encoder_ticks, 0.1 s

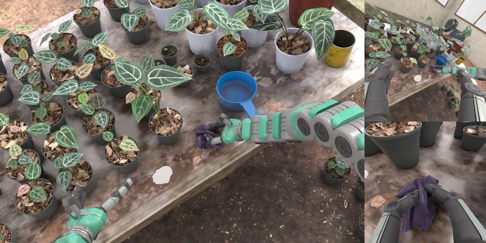R joints -29 28 12 17 119 10 -59, 837 108 24, 59 53 -61, 67 -74 0, 6, tips 0 -11 146, 12 4 147, -12 19 147. L joints 38 12 26 26 35 17 -12, 601 488 370, 79 -48 -39, -33 -86 39, 126, tips 0 75 145, 12 -74 147, -12 -74 147. Camera 89 400 1355, 52 -14 -84, -36 -93 -7
1717,2364,2184,2238,3397,2164,1376,6,0,-11,146,12,4,147,-12,19,147,2481,2181,2340,2342,2449,2236,1908,126,0,75,145,12,-74,147,-12,-74,147

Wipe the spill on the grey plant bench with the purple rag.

1720,2365,2183,2237,3396,2164,1379,0,0,-5,145,12,0,146,-12,12,146,2481,2181,2340,2342,2449,2236,1908,126,0,75,145,12,-74,147,-12,-74,147
